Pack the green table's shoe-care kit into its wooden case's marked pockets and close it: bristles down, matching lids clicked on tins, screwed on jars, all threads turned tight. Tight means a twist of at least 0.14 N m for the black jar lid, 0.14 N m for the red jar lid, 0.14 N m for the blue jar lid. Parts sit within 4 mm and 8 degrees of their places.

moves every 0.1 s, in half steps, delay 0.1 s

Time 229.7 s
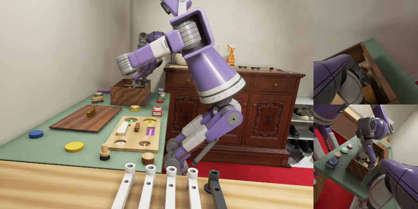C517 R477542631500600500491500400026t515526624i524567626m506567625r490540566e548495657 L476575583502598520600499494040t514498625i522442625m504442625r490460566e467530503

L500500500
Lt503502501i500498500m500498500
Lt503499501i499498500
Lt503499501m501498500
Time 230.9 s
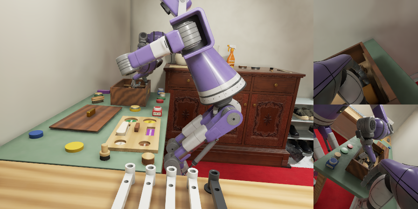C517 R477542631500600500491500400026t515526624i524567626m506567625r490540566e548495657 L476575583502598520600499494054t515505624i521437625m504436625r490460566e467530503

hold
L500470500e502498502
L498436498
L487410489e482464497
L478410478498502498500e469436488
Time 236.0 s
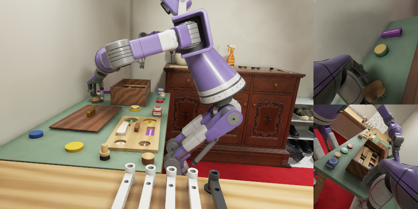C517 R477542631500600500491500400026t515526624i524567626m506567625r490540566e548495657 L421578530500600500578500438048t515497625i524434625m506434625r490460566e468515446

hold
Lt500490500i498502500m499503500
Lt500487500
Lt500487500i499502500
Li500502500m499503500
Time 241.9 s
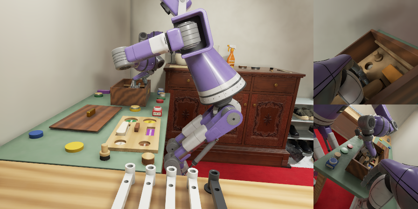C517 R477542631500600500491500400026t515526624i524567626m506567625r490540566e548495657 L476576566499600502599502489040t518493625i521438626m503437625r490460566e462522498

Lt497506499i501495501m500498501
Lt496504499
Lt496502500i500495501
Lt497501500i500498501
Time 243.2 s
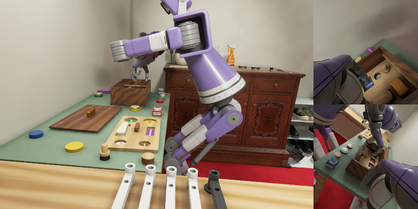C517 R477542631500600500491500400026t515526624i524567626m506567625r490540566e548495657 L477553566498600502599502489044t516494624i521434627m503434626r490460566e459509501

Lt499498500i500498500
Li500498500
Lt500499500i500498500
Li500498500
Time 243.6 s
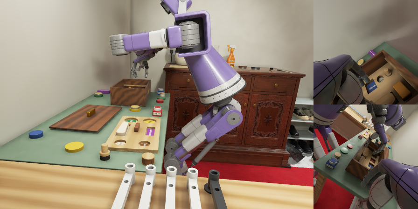C517 R477542631500600500491500400026t515526624i524567626m506567625r490540566e548495657 L477550566498600502599502489044t515492625i521431627m504433626r490460566e459507501

Li500498500 B493504500
B482511500
L504498498 B469519500
B459526499
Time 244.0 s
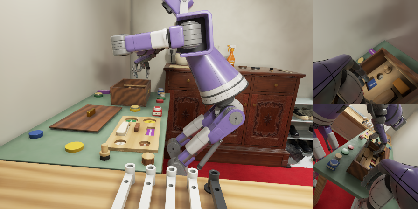C517 R480543628500600500491500400026t515526624i524567626m506567625r490540566e550495655 L480551563499600502599501489045t515491625i521429627m504433626r490460566e462507499

B452531499
B447533500
L502498498 B448532500
B452530500
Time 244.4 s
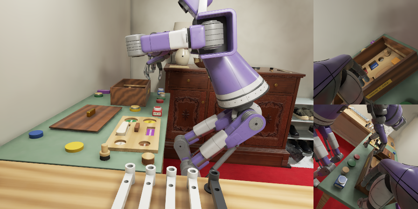C517 R500542613500600500491500400026t515526624i524567626m506567625r490540566e569495641 L500550548498600502599502489045t515491625i521429627m504433626r490460566e480507485

B459526499
B470519500
B483511500
hold
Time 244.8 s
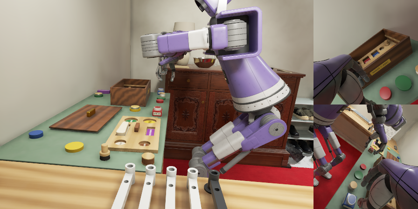C517 R516542601500600501491501400026t515526624i524567626m506567625r490540566e585495628 L516550536498600502599502489045t515491625i521429627m504433626r490460566e496507473

hold
hold
hold
hold
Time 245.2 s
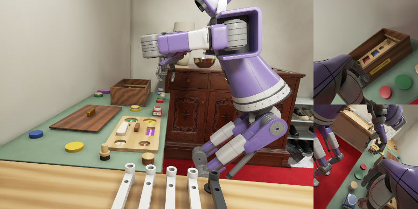C517 R515542602500600500491500400026t515526624i524567626m506567625r490540566e586495627 L515550537498600502599502489045t515491625i521429627m504433626r490460566e497507472

hold
hold
R498510474500496500500t500498501i500502500m500502500 L486490477e490468473
R495518444500492500500t500493501i500507500m500507500 L472478450e481434439
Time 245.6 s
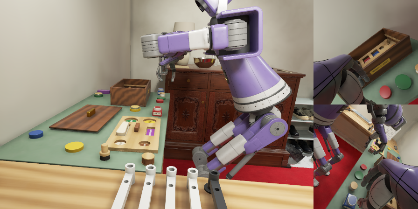C517 R515542601500600500491500400026t515526624i524567626m506567625r490540566e586495627 L515550536499600502599502488045t515491625i521429627m504433626r490460566e498507472

R491526418500490500500t500488500i500512500m500513500 L456468427e483408411
R490530404500488500500t500489500i500511500m500511500 L449464416e493394392
R492532400500486500500 L449460412e506406383
R492532402498486500500 L448460410498500498500e516442376
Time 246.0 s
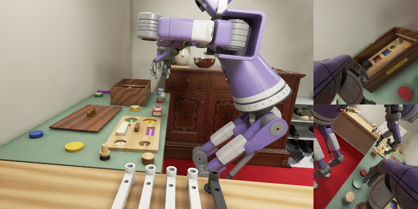C517 R514548584500600501500501400050t515514625i524579626m506580626r490540566e581495627 L506544521498600502599502489045t515491625i521429627m504433626r490460566e495490455

R493528410498480500500 L451460412e524474376
R491526418498472500500 L451460412e534486377
R492524426500468500500 L450460408e548482378
R494524430500466502500 L454462405
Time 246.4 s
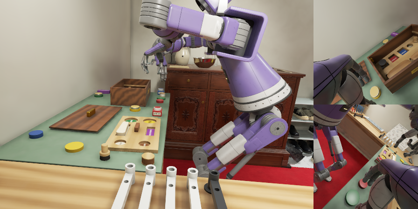C517 R512555564501600500519500402053t515513625i524581626m506581626r490540566e564496625 L494534500499600501599501488045t515491625i521429627m504433626r490460566e502481423

R494522432498464502500 L462458405
R492520432498462500500e419502470 L466456404
R493522434500464500500 L470460404498500498500e573510408
R493520434500466500500 L474460402
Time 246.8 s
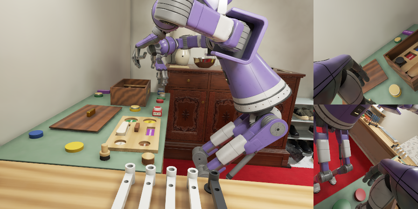C517 R510559551500600500541500409053t515513625i524581626m506581626r490540566e552498622 L487527483499600501599501488045t515491625i521429627m504433626r490460566e512480405

R497520444500470500500 L480460399
R497514460500478500500 L486460401
R498508478500488500500 L488458399
L488458399
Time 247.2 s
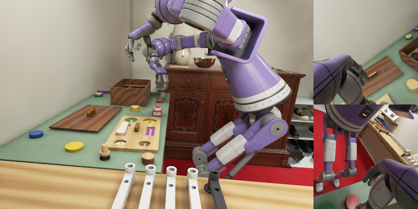C517 R509562541500600500558500418053t515513625i524581626m506581626r490540566e539500614 L483518462500600501599501488045t515491625i521429627m504433626r490460566e529484389

L490458399
L490462404498500498500
L491468418
L493474438
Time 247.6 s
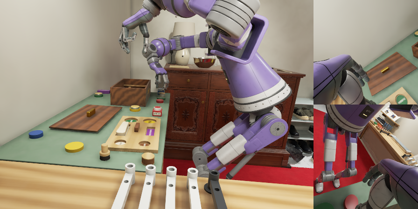C517 R509562541500600500558500419053t515513625i524581626m506581626r490540566e537500613 L481510441500600501599500488045t515491625i521429627m504433626r490460566e545487380

L495486468
L497496488
L500500498
hold
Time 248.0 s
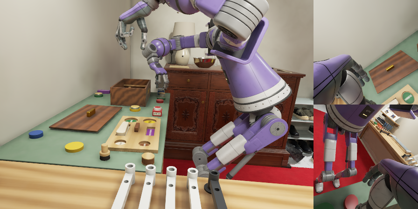C517 R509562541500600500558500419053t515513625i524581626m506581626r490540566e537500614 L480507435500600500599500488045t515491625i521429627m504433626r490460566e549488379

hold
hold
hold
R498498500 L498502502
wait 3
R500528502
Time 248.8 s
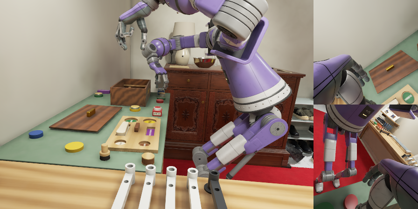C517 R509562541500600500558500419053t515513625i524581626m506581626r490540566e537500613 L480508435500600500599500488045t515491625i521429627m504433626r490460566e549488379

R500556502
R500568502498500500500
R500566500
R500558500
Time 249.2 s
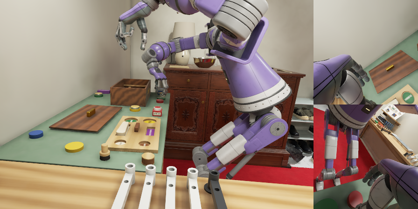C517 R509571541500600500558500419053t515513625i524581626m506581626r490540566e537504613 L480508435500600500599500488045t515491625i521429627m504433626r490460566e549488379

R500546500
R500528500e496508494
Re496496498
hold
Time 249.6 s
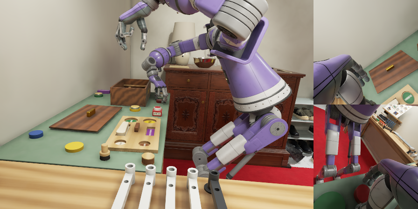C517 R509581541500600499558499419053t515513625i524581626m506581626r490540566e536508611 L480507435500600500599500488045t515491625i521429627m504433626r490460566e549488379

hold
R500500500500498500500t500506500i500497500m500497500
Rt500508500i500495500m500495500
R500500500i500495500m500495500
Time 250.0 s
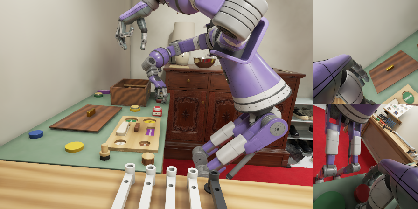C517 R509581541500600499558499419051t515514625i524580626m506580626r490540566e536508611 L480507435500600500599500488045t515491625i521429627m504433626r490460566e549488379

R500500500500502500500t500506500i500494500m500495500
Rt500505500i500494500m500495500
Rt500500499i500493500m500498500
Rt501506498i500497499m500497499
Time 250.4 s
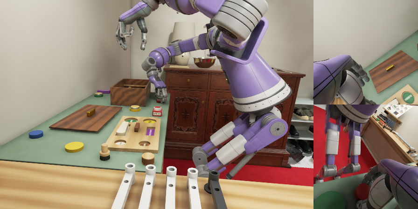C517 R509581541500600499558499419038t515521625i524574626m506574626r490540566e536508611 L480507435500600500599500488045t515491625i521429627m504433626r490460566e549488379

Rt502514497i499495498m500495498r500500497
Rt502520496i499494498m500493498
Ri499492498r500500497
Rm500492497r500500497
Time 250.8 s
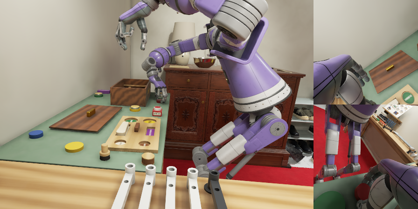C517 R509581541500600499558499419036t515522624i524573625m506573625r490540563e536508611 L480507435500600500599500488045t515491625i521429627m504433626r490460566e549488379

R500494500
R500468498r500501497
R499442492500498500500
R499428464500490500500m500492498r500501497
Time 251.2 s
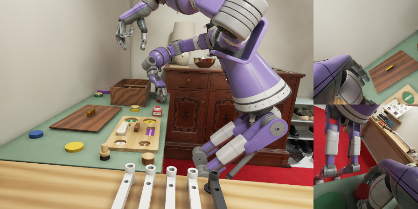C517 R509577541500600499558500419036t515522624i524573625m506573625r490541560e536506612 L480508435500600500599500488045t515491625i521429627m504433626r490460566e549488379

R497436434500484500500
R494458406500476500500e429486438
R493482394500472500500r500501498e417494415
R495498390500472500500e422504406 L500500500
